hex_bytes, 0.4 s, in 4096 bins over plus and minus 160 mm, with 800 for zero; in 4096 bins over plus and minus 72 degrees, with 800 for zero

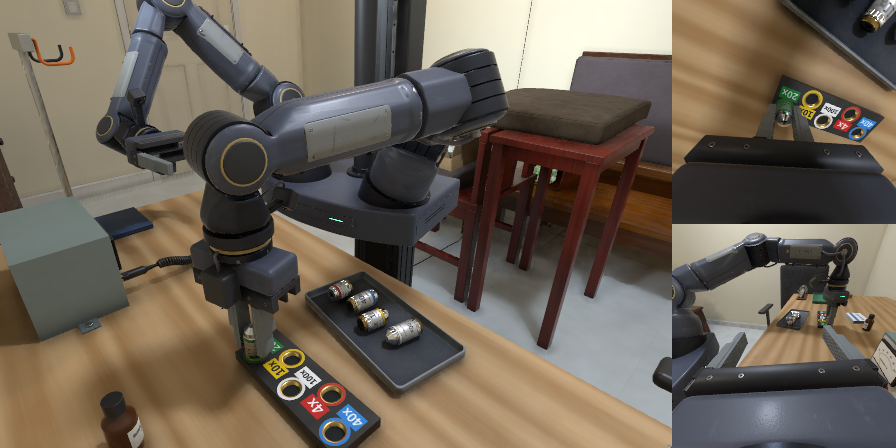R -247 220 695, 83 7 -56, -55 -7 -83, 110. L -99 333 371, 0 100 0, 85 0 -52, 22. Camera 370, -1 45 89, 100 1 0

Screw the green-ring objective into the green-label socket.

8008007FF8008008000008007FF8007FE7FDDBAD59
